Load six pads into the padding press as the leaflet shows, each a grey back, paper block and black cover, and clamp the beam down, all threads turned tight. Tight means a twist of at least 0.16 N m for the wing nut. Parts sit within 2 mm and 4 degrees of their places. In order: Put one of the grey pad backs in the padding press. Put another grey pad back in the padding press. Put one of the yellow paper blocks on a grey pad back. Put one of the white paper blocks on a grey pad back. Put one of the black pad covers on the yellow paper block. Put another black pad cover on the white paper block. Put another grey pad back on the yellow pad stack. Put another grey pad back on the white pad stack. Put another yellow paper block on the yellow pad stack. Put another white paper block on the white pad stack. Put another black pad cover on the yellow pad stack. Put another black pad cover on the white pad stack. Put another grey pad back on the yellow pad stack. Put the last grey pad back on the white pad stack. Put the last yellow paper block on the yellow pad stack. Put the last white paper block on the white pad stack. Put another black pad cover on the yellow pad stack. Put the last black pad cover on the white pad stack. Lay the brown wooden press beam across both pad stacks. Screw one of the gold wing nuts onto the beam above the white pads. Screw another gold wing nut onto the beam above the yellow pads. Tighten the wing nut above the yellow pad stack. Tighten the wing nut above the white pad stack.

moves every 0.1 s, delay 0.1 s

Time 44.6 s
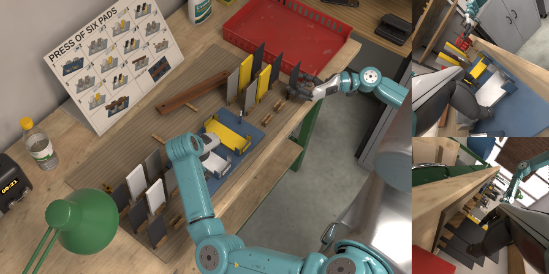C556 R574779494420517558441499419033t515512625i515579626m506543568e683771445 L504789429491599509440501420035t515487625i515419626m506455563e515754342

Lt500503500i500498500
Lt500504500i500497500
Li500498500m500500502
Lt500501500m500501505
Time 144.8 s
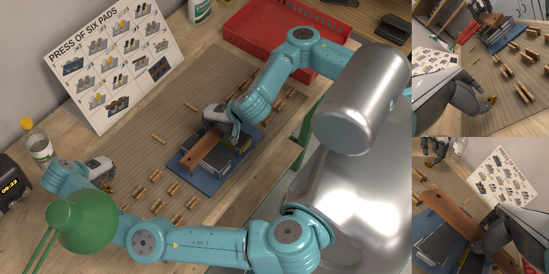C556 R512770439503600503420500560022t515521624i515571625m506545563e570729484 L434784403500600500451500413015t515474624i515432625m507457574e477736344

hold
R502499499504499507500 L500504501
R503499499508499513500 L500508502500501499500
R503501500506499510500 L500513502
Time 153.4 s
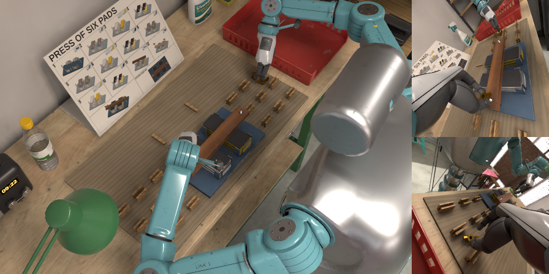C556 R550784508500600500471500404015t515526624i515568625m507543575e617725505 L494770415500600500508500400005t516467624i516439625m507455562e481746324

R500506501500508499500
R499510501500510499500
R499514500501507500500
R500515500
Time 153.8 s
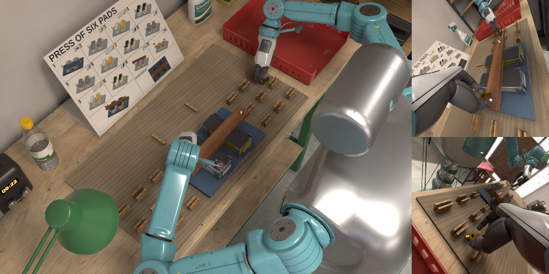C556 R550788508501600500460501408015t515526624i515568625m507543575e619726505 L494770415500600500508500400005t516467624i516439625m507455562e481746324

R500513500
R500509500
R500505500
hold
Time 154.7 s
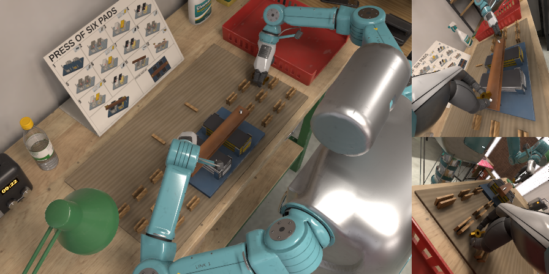C556 R550793508500600501460501409010t515529624i515566625m507543575e619728504 L494770415500600500508500400005t516467624i516439625m507455562e481746324

Rt500503500i501495500
Rt500504500i501495500
Rt500501499i500498499m500500499
Rt500505498i500495498m500500498
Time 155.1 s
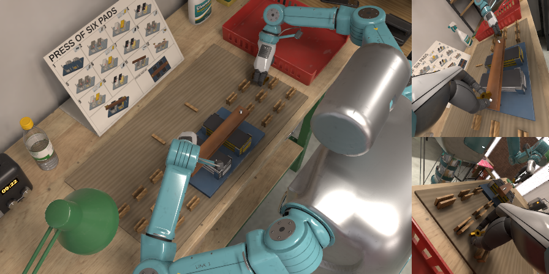C556 R550793508500600501460501409006t515531625i516562626m507543575e619728504 L494770415500600500508500400005t516467624i516439625m507455562e481746324

Rt501509497i501491497m500500497
Rt501510497m500500497
Rt500508498i501493498m500500497
Rt500504499i500496499m500500497
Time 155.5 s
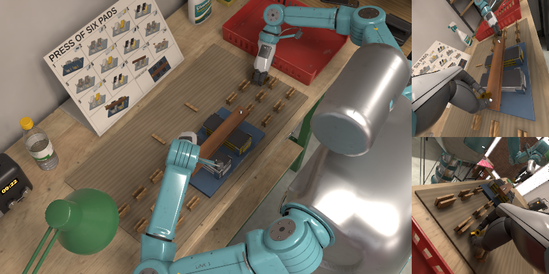C556 R550793508500600501460501409005t516532624i516561625m507544571e619728504 L494770415500600500508500400005t516467624i516439625m507455562e481746324

Rt500503499i500497499m500500497
Rm500500497
Rm500500497
hold
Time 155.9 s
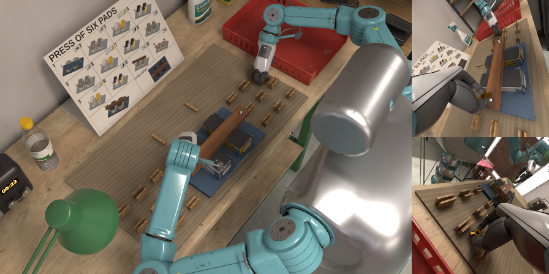C556 R550793508500600501460501409006t515532624i515561625m507544568e619728504 L494770415500600500508500400005t516467624i516439625m507455562e481746324

hold
Rt500503500i500497500m500500501
R500499500
R500493500t501503500
R499486498t501504499i501496499
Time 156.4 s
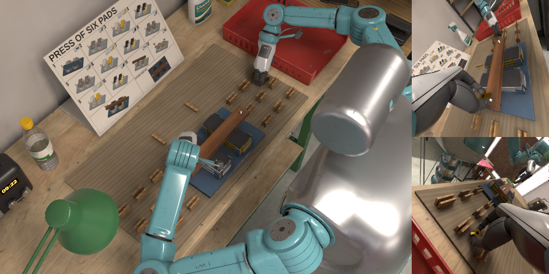C556 R550792508500600501460501408006t515532624i515562626m507544567e619728504 L494770415500600500508500400005t516467624i516439625m507455562e481746324

R494477488500501500500e503488502
R488471477499502500500e503486502
R484473467499502500500e501489501 Lt500491497
R481477462499502500500e497492501
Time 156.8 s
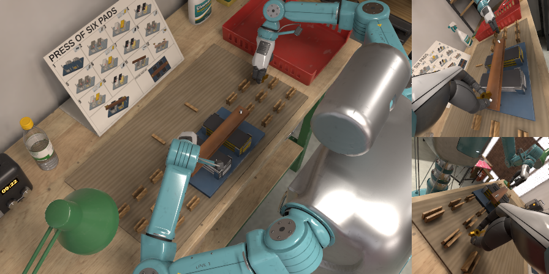C556 R547782501500600501458501409006t516532624i516561626m507544567e620724505 L494770415500600500508500400005t516467624i516439625m507455562e481746324

R480480459500502500500
R479482458500502500500
R479484458 L500499500
R479486458499502501500
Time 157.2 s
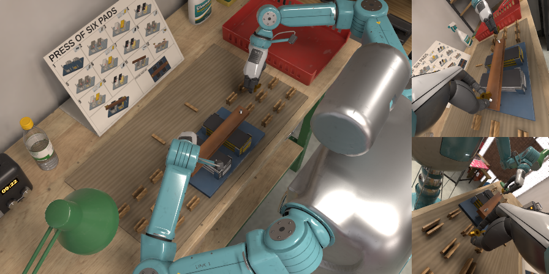C556 R539774484501600501456501410005t516532624i516561626m507544567e618721505 L494770415500600500508500400005t515467624i516439625m507455562e481746324

R480489458e482494499
R481491460499502500500
R485495470
R491498481
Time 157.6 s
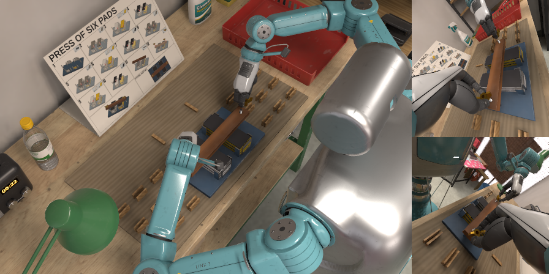C556 R532770466501600500453501412005t516532624i516561626m507544567e610719504 L494770415500600500508500400005t515467624i516439625m507455562e481746324

R496499491 Lt502491498
hold
R500500500
hold
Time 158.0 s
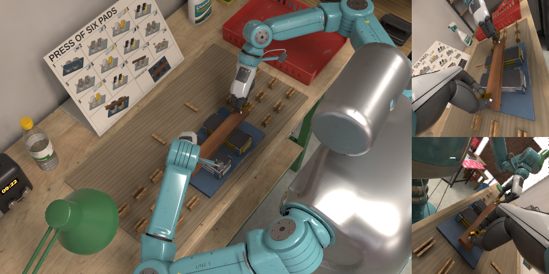C556 R530770463501600500453500412005t516532624i516561626m507544567e607719504 L494770415500600500508500400005t516467624i516439625m507455562e481746324

hold
R499501501t500504499i500495498
R498502502500501501500 L500501501
R498503502t501505499 L499503501
R499504501 L500504501
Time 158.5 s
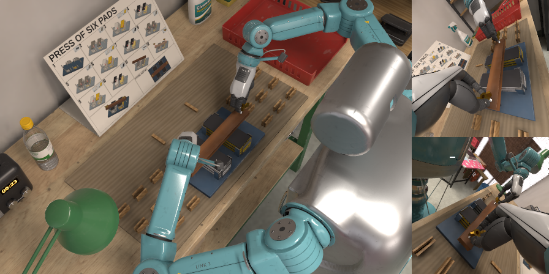C556 R529770463500600500453500412005t516532624i515561625m507544567e607719504 L494770415500600500509500400005t516467624i516439625m507455562e481746324

R500505500 L500504500
R500505500 L500504500
R500504500 L500505500499500500500
R500504500 L500505500
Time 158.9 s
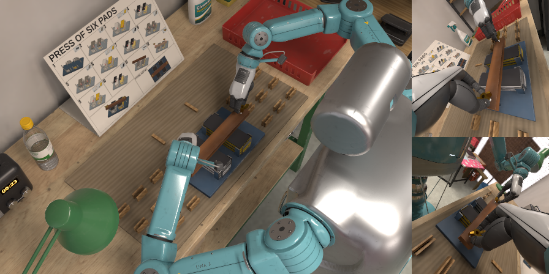C556 R529772463500600500452500412005t516532624i515561625m507544567e607720504 L493772415500600500509500400005t516467624i516439625m507455562e481747324

R500504500 L500503500
hold
hold
R501499499t500504499i501497499 L502500500t501492498i501506498
R501498499500499499500t500501500i500499500 L504499500501500500500t500497499i500502499
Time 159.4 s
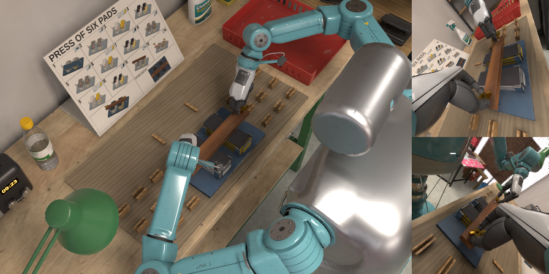C556 R529773463500600500452500412005t516532624i516561625m507544567e607721504 L494773415500600499509499400005t516468624i516440625m507455562e482747324

R500497501t500499500i500501500 L505498499t500501500i500499500
R500497503i500501500 L507497497500501500500t501501500i500499500
R499497505t501498500i500502500 L508498494t501502500i500499500
R498498507t501497500i500502500 L508498492500501500500t500503500i500499500
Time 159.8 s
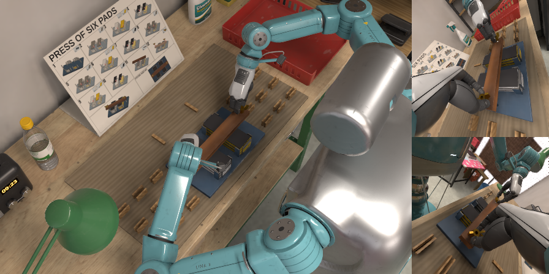C556 R529772464500600500453500412007t516531624i515563625m507544567e606720504 L495772415500600500508500400007t515468624i516437625m507455562e482747324

R497498509500499500500t500494500i500504500m500500501 L507498490t500507500i500495500m500500502
R498498511t499489500i499510499m500500502 L507499488500501500500t500511500i500488500m500501506
R498499514500499501500t499490500i500511499 L505500485t500510500i500488500m500501508
R499500517500498501500i500509499m499500505 L501500483500502500500i500490500m499501507
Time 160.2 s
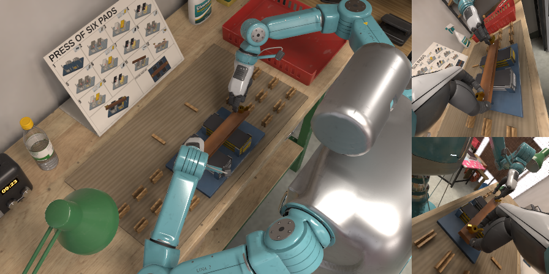C556 R529772467501600500454500411018t516525624i515571626m507544568e606720503 L499771411500600500507500400017t516475624i516430625m507456565e482747321

R505500518500497500500 L494500483m499500505
R513500516501497500500m500500504e510497502 L487500484500502499500m500500504
R519500509501497500500i500497500e516495503 L480500490500502500500i500503499
R521501500500497499500i500494500 L476500499499502500500i499504499
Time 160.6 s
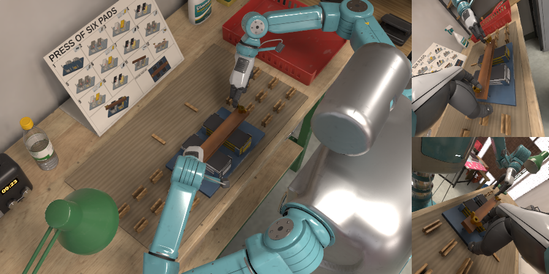C556 R530771474500600500457500409030t515518624i515583625m506544573e608720504 L497771404500600501504501400029t516481624i516418625m506457573e483744312

R518501490500497499500i501493500 L478500510499502500500i498504500
R514501482499496499500i502494500 L484499518i498502500
R505501478500496500500 L494500522500501501500i498501500
R495501478500496500500i502498501 L505501523500502500500
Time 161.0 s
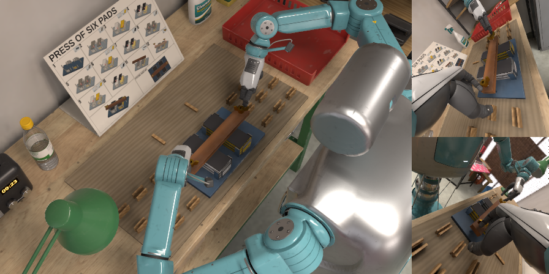C556 R537771472500600500461500408027t515518624i514576624m507544574e614720505 L489771406500600500501500400026t516482624i515426625m507457574e482744314

R484501483500496500500i501501501 L515501517500502500500i499497501
R478500491499497500500i500503501 L520500509501502500500
R478500501500497500500 L521500497501502500500i500497501
R480500511500497500500i499504501 L518501488500502500500
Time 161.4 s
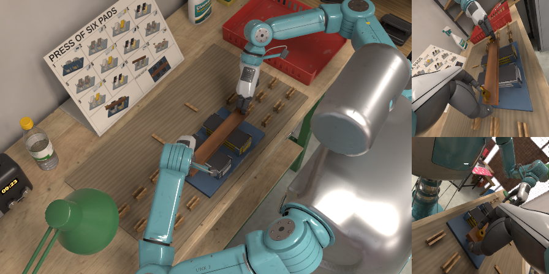C556 R533772465500600500466500406025t515518624i516572625m507544574e607721504 L494771413500600500498500400027t516482624i514424625m507457574e481746322

R487500518500497500500i499504500 L511501481500502500500i501500500
R496500522500498500500 L502500478500503500500
R507500521501498500500i499499500e505497501 L491500480
R515500517501497500500i499497500e512495503 L482500485499502500500i502505499
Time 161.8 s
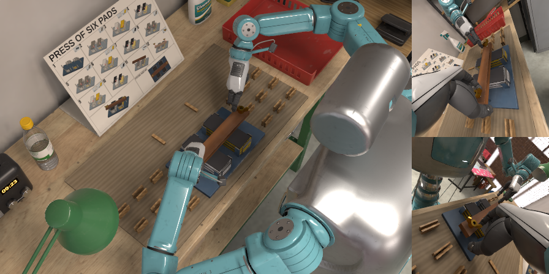C556 R527772471500600499470499405028t515518624i516579626m507544574e601722502 L499772407500600501495501400029t516482624i514419626m507457574e482746315

R519501508500497500500i500495500 L477501495499502500500i501506499
R521501499500497500500 L476500505500502500500i501506499
R518500489500497500500i501494499 L481499515500502500500i500504500
R512501481500497499500i501495499 L489500521i499501500
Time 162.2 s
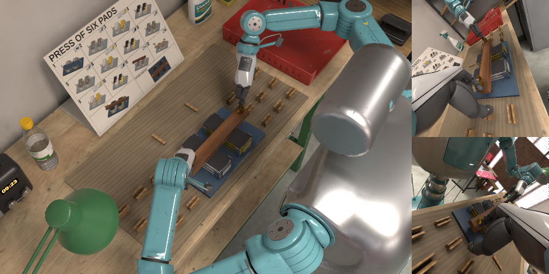C556 R534772475500600500474500404028t515518624i514578626m507544574e607721504 L491772403500600500491500400026t516482624i517425625m507457574e483743311

R502501477500496499500 L500501523500501500500
R491501479500496500500i501501500 L509501520500502500500i498496501
R483501485500497500500i501503501 L517501512500502500500i499494501
R478500493500497500500i500504501 L522500503500502501500i499494501
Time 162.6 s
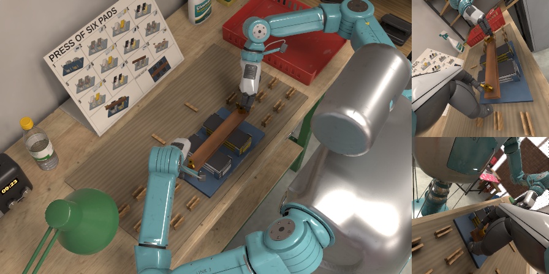C556 R536772467500600500479500402024t515518624i515571624m507544574e607721504 L490772412500600500489500401024t516482624i515428625m507457574e481745320

R478500503500497500500i500505501 L521500493500502501500
R481500512500497500500i499504500 L516501484500502500500i500498500
R489500520500497500500i499503500e488498496 L505501479500502499500
R497500523500497501500e497497499 L496500478500503499500
